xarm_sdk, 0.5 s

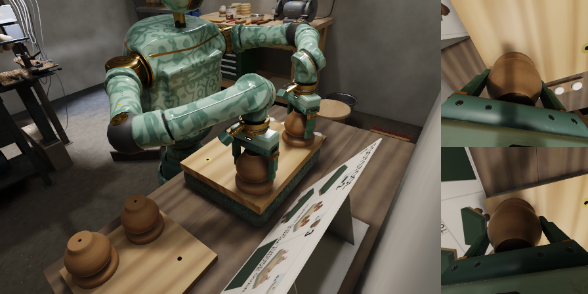R 558 -200 129, 0 1 -100, -100 -1 0, 97. L 555 56 127, -1 -1 -100, -84 53 0, 96. Base. Camera 847 -623 568, -56 59 -58, 75 65 -7
right.set_servo_cartesian([557.5, -199.9, 129.3, 180.0, 0.4, -89.5])
right.set_gripper_position(746)
left.set_servo_cartesian([555.1, 55.5, 126.9, 179.9, -0.6, -122.3])
left.set_gripper_position(743)
base.move(0.0, 0.0, 0.0)

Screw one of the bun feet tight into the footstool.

right.set_servo_cartesian([557.8, -197.6, 130.7, 179.9, 0.5, -135.3])
right.set_gripper_position(670)
left.set_servo_cartesian([557.4, 58.3, 127.2, 180.3, -0.2, -165.6])
left.set_gripper_position(668)
base.move(0.2, 0.1, 0.0)
